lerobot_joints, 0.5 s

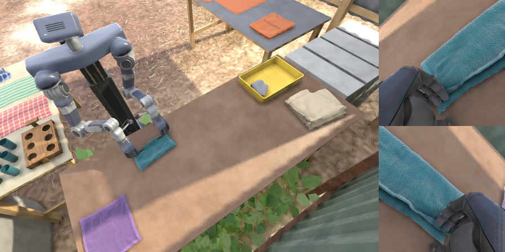R joints 20 18 -60 101 -3 -83 35, 438 -26 831, -8 -1 -100, 99 14 -8, 26, tips 15 27 124, 21 67 125, 4 68 125, -13 68 122, -27 70 110. L joints 70 -13 -65 116 -11 -78 -4, 406 189 831, -8 -1 -100, -99 -10 8, 26, tips 15 -26 124, 21 -67 125, 4 -67 125, -13 -68 122, -28 -70 109. Torso joints 597. Base. Camera 1148 82 1959, -50 22 -84, 52 85 -9
{"right_j1.pos": 19.6, "right_j2.pos": 17.6, "right_j3.pos": -60.1, "right_j4.pos": 101.3, "right_j5.pos": -2.8, "right_j6.pos": -83.0, "right_j7.pos": 35.0, "right_grip.pos": 27, "right_thumb_x.pos": 15.0, "right_thumb_y.pos": 26.5, "right_thumb_z.pos": 124.2, "right_index_x.pos": 21.4, "right_index_y.pos": 67.3, "right_index_z.pos": 125.3, "right_middle_x.pos": 3.8, "right_middle_y.pos": 67.7, "right_middle_z.pos": 125.3, "right_ring_x.pos": -12.6, "right_ring_y.pos": 68.0, "right_ring_z.pos": 121.8, "right_little_x.pos": -27.2, "right_little_y.pos": 70.2, "right_little_z.pos": 109.6, "left_j1.pos": 69.9, "left_j2.pos": -13.3, "left_j3.pos": -65.4, "left_j4.pos": 115.9, "left_j5.pos": -10.8, "left_j6.pos": -77.7, "left_j7.pos": -3.5, "left_grip.pos": 28, "left_thumb_x.pos": 14.6, "left_thumb_y.pos": -26.0, "left_thumb_z.pos": 124.1, "left_index_x.pos": 21.4, "left_index_y.pos": -67.4, "left_index_z.pos": 125.3, "left_middle_x.pos": 4.2, "left_middle_y.pos": -67.4, "left_middle_z.pos": 125.3, "left_ring_x.pos": -12.9, "left_ring_y.pos": -67.8, "left_ring_z.pos": 122.0, "left_little_x.pos": -27.8, "left_little_y.pos": -69.8, "left_little_z.pos": 109.2, "t1.pos": 596.7, "forward.pos": 0.0, "left.pos": 0.0, "turn_left.pos": 0.0}

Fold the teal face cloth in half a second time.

{"right_j1.pos": 18.5, "right_j2.pos": 21.4, "right_j3.pos": -60.1, "right_j4.pos": 105.0, "right_j5.pos": -0.1, "right_j6.pos": -88.8, "right_j7.pos": 36.5, "right_grip.pos": 31, "right_thumb_x.pos": 15.0, "right_thumb_y.pos": 24.5, "right_thumb_z.pos": 124.2, "right_index_x.pos": 21.4, "right_index_y.pos": 68.5, "right_index_z.pos": 125.3, "right_middle_x.pos": 3.8, "right_middle_y.pos": 68.7, "right_middle_z.pos": 125.3, "right_ring_x.pos": -12.6, "right_ring_y.pos": 69.0, "right_ring_z.pos": 121.8, "right_little_x.pos": -27.2, "right_little_y.pos": 71.4, "right_little_z.pos": 109.6, "left_j1.pos": 73.2, "left_j2.pos": -8.4, "left_j3.pos": -72.5, "left_j4.pos": 120.2, "left_j5.pos": -9.5, "left_j6.pos": -85.1, "left_j7.pos": 0.7, "left_grip.pos": 30, "left_thumb_x.pos": 14.6, "left_thumb_y.pos": -24.8, "left_thumb_z.pos": 124.1, "left_index_x.pos": 21.4, "left_index_y.pos": -68.6, "left_index_z.pos": 125.2, "left_middle_x.pos": 4.2, "left_middle_y.pos": -68.9, "left_middle_z.pos": 125.4, "left_ring_x.pos": -12.8, "left_ring_y.pos": -69.8, "left_ring_z.pos": 122.0, "left_little_x.pos": -27.7, "left_little_y.pos": -71.1, "left_little_z.pos": 109.2, "t1.pos": 596.4, "forward.pos": 0.0, "left.pos": -0.1, "turn_left.pos": 0.0}
